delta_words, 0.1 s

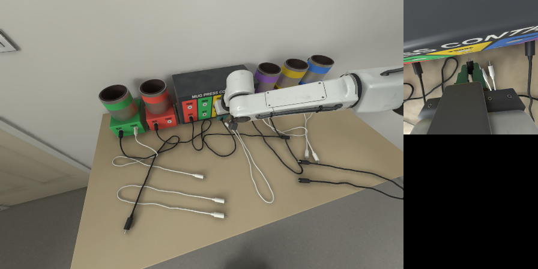R 88 444 418, -10 93 36, 96 0 26, 15. Base. Head -14 54. Camera 497, 0 81 58, 100 0 0

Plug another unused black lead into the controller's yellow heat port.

R up 1 away 2 close 15 B500500500 E499500
